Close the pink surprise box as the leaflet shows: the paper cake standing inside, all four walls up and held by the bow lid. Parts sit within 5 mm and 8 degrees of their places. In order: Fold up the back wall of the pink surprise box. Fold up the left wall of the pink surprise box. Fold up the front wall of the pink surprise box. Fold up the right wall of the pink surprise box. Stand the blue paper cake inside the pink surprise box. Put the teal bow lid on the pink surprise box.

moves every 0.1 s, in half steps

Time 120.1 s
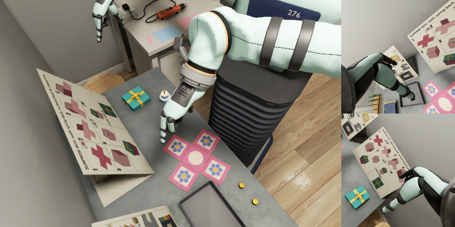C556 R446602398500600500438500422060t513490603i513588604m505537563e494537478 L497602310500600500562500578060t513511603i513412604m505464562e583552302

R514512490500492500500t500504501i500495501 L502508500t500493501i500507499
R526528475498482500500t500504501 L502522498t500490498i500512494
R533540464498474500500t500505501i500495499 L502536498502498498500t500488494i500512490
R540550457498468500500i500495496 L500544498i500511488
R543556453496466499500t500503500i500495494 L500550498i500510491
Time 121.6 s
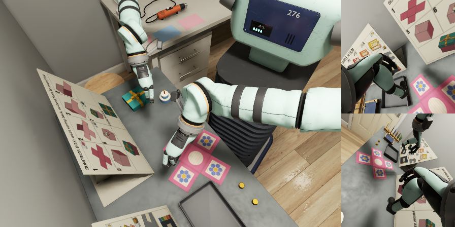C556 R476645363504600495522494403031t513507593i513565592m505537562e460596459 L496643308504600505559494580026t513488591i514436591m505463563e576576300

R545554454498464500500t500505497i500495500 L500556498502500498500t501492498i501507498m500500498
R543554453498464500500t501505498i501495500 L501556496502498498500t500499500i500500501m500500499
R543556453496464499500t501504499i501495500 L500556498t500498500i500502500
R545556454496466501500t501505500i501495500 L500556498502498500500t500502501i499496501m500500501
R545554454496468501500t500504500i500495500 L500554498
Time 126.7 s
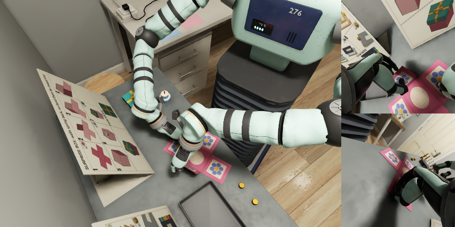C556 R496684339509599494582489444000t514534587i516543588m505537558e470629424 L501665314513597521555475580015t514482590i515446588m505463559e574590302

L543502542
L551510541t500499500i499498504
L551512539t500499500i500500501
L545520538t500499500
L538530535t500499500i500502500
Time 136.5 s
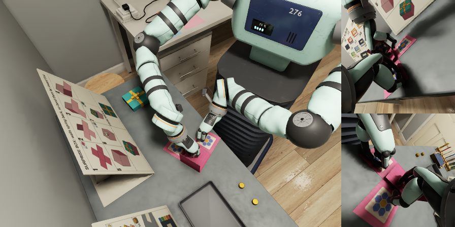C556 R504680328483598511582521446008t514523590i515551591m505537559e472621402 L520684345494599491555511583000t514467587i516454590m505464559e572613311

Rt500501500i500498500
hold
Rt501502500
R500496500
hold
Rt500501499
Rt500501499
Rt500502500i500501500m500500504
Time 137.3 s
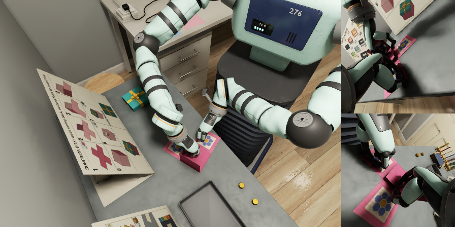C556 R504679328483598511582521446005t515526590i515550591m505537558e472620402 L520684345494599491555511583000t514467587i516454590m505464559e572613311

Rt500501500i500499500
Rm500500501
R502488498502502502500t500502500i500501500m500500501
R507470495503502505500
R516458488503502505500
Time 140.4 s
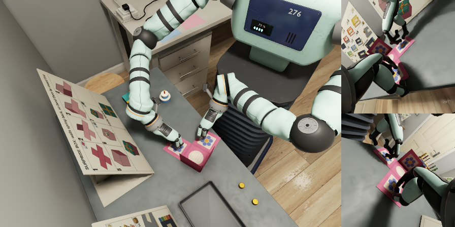C556 R492680336509599494582489444000t515531590i516546591m506536560e469627420 L522680347499600498556503583022t514485590i514437591m505464562e575614309

hold
Ri500501501m500500502
R504496503
hold
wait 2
R504508499 L504506501500502500500
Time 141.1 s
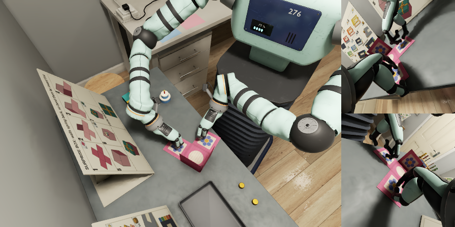C556 R492680336509599494582490444000t515531590i516547592m506536562e469627421 L522680348499600498556503583022t514485590i514437591m505464562e575614309

R506520499 L504516501
R504526501 L504516501
R502526500 L504512501t500498500i500503500e512520502
R502520500t500499501 L503506496t501492500i501508500
Rt500500502i500499501m500500499 L499506494t501489500i501511501
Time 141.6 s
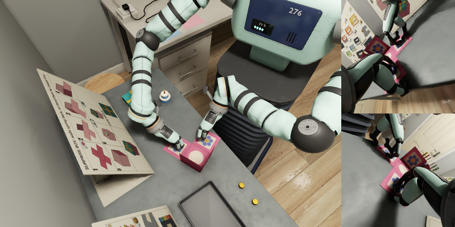C556 R493684336509599494582489444000t515532588i516547590m506536562e471629420 L522684347498600497557503582020t514483590i514438590m505464562e577617310

Rm500500498 L497504494t501489500i501511501
L497504494t500496501i500504501
Rm500500498 Lt500504500i500502501
L499504492500500500500t500502499i500499500m500500499
L499498494m500500498
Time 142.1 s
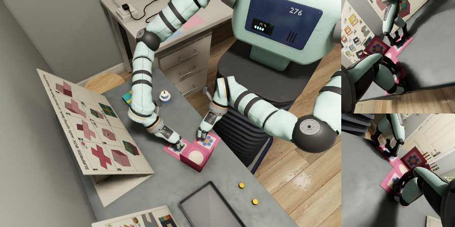C556 R493684336509599494582489444000t515533588i516546590m506537559e471629419 L521684347498600498557503582013t514482590i515449590m505464562e577617309

L501490496t500498500i500500501
L501484496498500502500m500500498
L501478496495500503500i500501500m500500498
L499472496489500507500e502506500
L497466494485500510500e509522505
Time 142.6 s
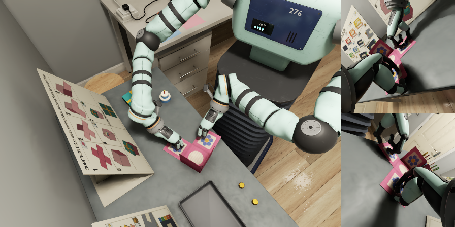C556 R493684335509599494582489444000t515533587i516546590m506537559e471629419 L521679346496600494557508582013t514481591i515448591m505464559e577617309

L493462491482500514500e515528506
R502516502 L492458485478500515500e515528508
L489458480478500515500e515528508
L485462476476500515500e515528508
L488474472473500519500e517526508
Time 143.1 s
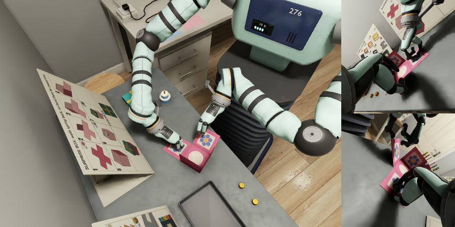C556 R493684335509599494582489444000t515533588i516546590m506537559e471629419 L518668342483595475555530578012t513480590i515448591m505464559e581624311

L492488467471500520500t501498500i500501500e518524504
L496492455471498520500e523518497
L496496443474498517500e528510488
L491500434480500511500t499501502i500501500e523496481
L487500436491500507500i500502500e519490476
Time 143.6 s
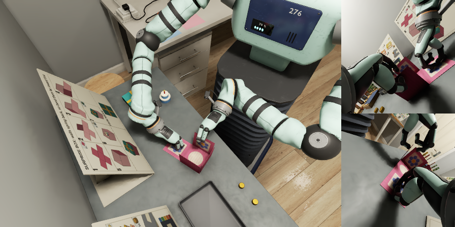C556 R493684335509599494582489444000t514533587i516546589m506537559e471629419 L515666329469583454547556568010t515478590i515449591m505464559e587628309

L482508441e517492482
L479520449t500499500e508488489
L480532457i500501500e495484493
L482538467t500499500e488488498
L492538485505502497500t500499500i500501500
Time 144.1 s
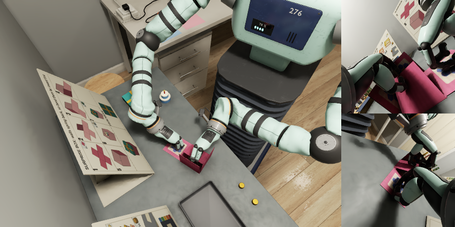C556 R493684335509599494582489444000t514533587i516546589m506537559e471629419 L509673315468582453546557568008t515477590i515451591m505464559e588625306

L502534502513502492500t500499500i500501500
L508528513520500487500t500499500
L512522516524500483500t500499500i500501500
L511514512522500485500t500499500i500501500e499490492
L505510507517500490500
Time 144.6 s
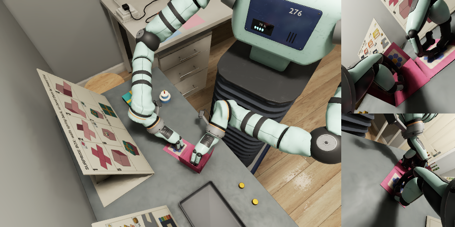C556 R493684335509599494582490444000t514533587i516546589m506537559e471629419 L512680318478592468553539576004t515474589i515452591m505464559e588624305

L502506502509500495500i500502500
Lt500501501
hold
L502502500500500500500t500501501
Lt500501501i500502500
Lt500501501
Rt501500502i500499501 Lt500499501i500503499
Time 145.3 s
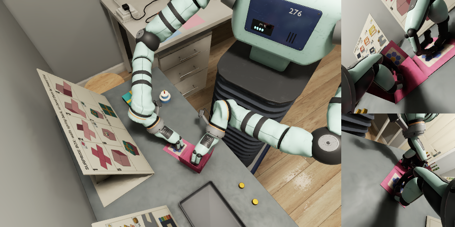C556 R493684335509599494582489444000t514533587i516546589m506537559e471629419 L512681319481594472553534577000t515471589i516455591m505464559e588624305

Rt501503500i500496499m500500499 Lt501494498i501506496m500500499
Rt501508498i501492497m500500498 Lt501489496i502510493m500500498
Rt502509497i502491496m500500497 Li502508495m500500497
L498498498498500502500t500500502i499494503m500500505
Rt501506498i501494497m500500497 L495490491487502508500t500500503
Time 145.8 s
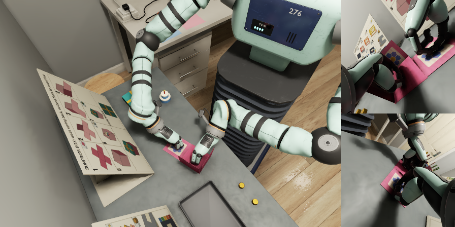C556 R493684336509599494582490444000t514535587i516544589m506537557e471629419 L512681319480594472553535577000t515467588i516458589m506464557e588624305

Rt501505499i501495498 L492480485476502517500t500504503i499492502
Rt501504500i501496499m500500498 L490468485471502520500t500506503i499494501
Rt501503500m500501498 L492458487476500517500e496496501
Ri500497499 L503454505491500507500t500503500e501492494
Ri500497500 L517452524507500495500t500500499e510496489
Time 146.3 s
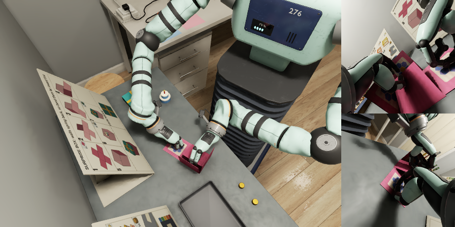C556 R493684335509599494582490444000t515535587i517544589m506537553e471629420 L510672316468584455548555568004t515473592i515449592m506464562e588624305

Rt501502501 L523464535518500486500e513504494
Rt501502501i500498500 L525478542523500483500e512510502
L524492544522500485500e509516509
L523502541520500489500e507520511
Rt501501501 L518504529513500492500e505518509
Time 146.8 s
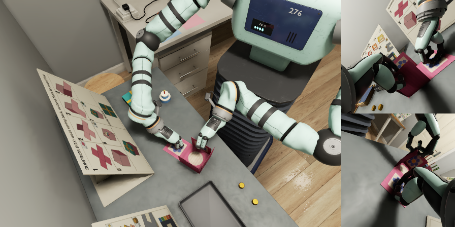C556 R493684336509599494582489444000t514535587i516544589m506538553e471629419 L517667328480594472555534576003t515472591i515449592m506464562e592627306

L510500515507500495500e503512506
L507498509e501506506
L505494507e499504504
L504480503e500502502
R502512502 L502466500e500500498
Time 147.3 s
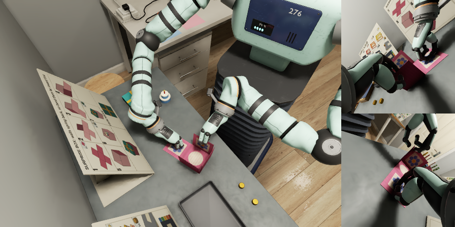C556 R493684336509599494582489444000t514535587i516544589m506538553e471629419 L519666331482595475555531577003t515472591i515449592m506464562e592629307

R502492502 L500468498503498508500e505496495
R502472502 L502478498506498517500t500497500i500503500e512494489
R501472504500502502500t500497502i499503501m500500502 L507486495509498521500t500495500i501505500e523488481
R501486510503502505500t499488503i498513502m500499506 L514490490511498526500
R500494514505500507500t499483503i498517501m500499505 L518494486510500530500t500496500i501505500e546496476
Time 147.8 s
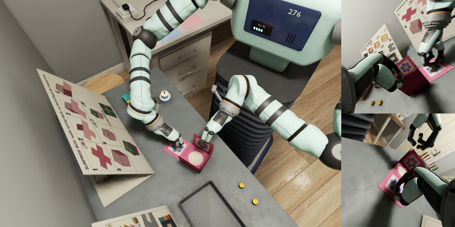C556 R492680337507600495582492443000t514532590i516547591m506537555e469627421 L519660330467593481549533580000t515468591i516453592m506464562e597627303

R498498516503500506500t499484501i498516500m499499507 L519500482510500530500t500497500i501505500e555506483
R498500512503502506500i499510500 L515502482511498526500t500496500i500504500e552512491
R499498508503502505500 L512502487509498519500t500499499i500502499e545512496
R501498506t500498500 L509500493504500513500t501492495i501508495m500500498e529508498
L505498497501500506500t502486490i503514490m500500497
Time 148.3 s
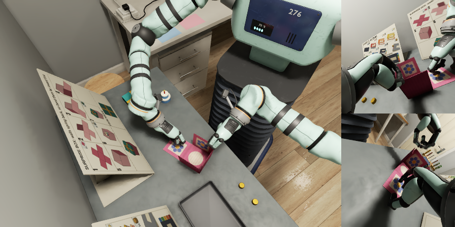C556 R492680339502600498582497442021t513516591i514564592m505536562e468625423 L522661326449585489541536584000t515466591i516457592m506464562e609630300

Lt503481487i504517486
L502498500m500500497
Lm500500497
hold
L502500500t503483488i503515488m500500497
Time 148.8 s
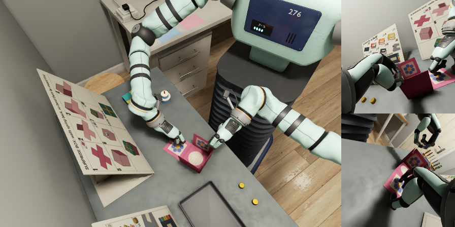C556 R492680340502600498582497443022t513515591i514564592m505536562e468625423 L522661326448585489541536584000t514465590i516458591m506464557e610630300

L502508498t503487492i503512492
L500514498500502500500t502490494i502509494m500500497
R500506502 L500514498t501493496i501507496
R500516502502502502500 L502512500t501494497i501505497m500500498e507510505
R502516500 L502512500t501495497m500499498e509516509
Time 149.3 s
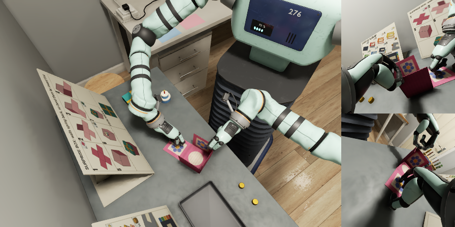C556 R491683340502600499581498442022t513515591i514564592m505536562e468626423 L522663325448585489541536584000t515465590i517458591m506464554e611631301

R502512498t500503500i500497500 L500516498t501496498i500504498m500499499e507514509
R502508498t501509500i501492500 L500518498t501497499m500499500
R505506497500500500500t501512500i501489501 Lt501498499i501504499m500500502
R505506497t501509500i501491501 Li501503499
R505506497t500499499i500502500m500500499 Li500503500m500500503
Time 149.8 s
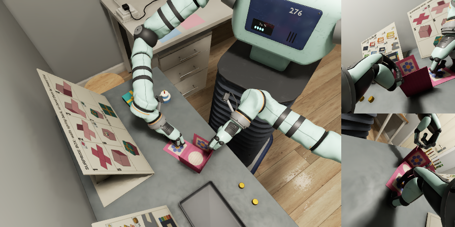C556 R492683339502600498581498442013t514520591i515555591m505536562e469627422 L522664325448585489541536584000t515464589i517457590m506463554e612632302

Rm500500498 Lt500499500m500500502
R505504497 Lm500500502
R503496496m501500498
R502490498t500502500i499501501 Lm500500501
R502482498498500498500
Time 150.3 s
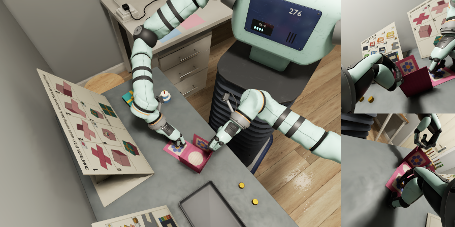C556 R493683339502600499581498442017t514518590i514559590m505536559e469627422 L522664325448585490542536584000t515464589i516456590m506463557e612632302

R502478498497500495500 Lm500500501
R504472499493500491500m500501499
R506466497490500485500
R511460493489500480500
R514458490487500480500
